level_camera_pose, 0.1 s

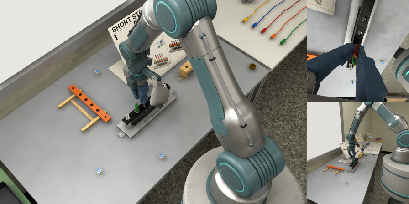R -41 1071 749, 8 99 -9, 71 -12 -70, 10. Camera 1187, 0 82 57, 100 0 0
R490768437508599491571488430010

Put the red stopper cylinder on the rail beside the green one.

R490768436504600496571494430000
